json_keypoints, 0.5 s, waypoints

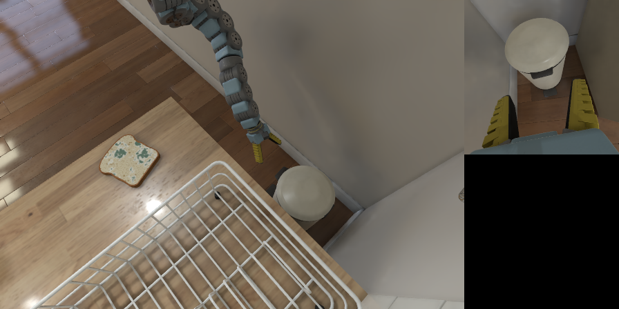R 468 41 446, 64 -5 -77, -8 -100 0, 92. Base. Camera 677 -435 1467, -29 33 -90, 78 62 -3
{"arm": {"points": [392.0, 46.4, 539.0, 472.6, 96.5, 446.6, 463.8, -15.0, 446.3]}, "base": [0.0, 0.0, 0.000]}

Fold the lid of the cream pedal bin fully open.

{"arm": {"points": [391.8, 47.2, 523.9, 472.4, 97.3, 431.6, 463.6, -14.2, 431.2]}, "base": [-0.1, 0.0, 0.000]}
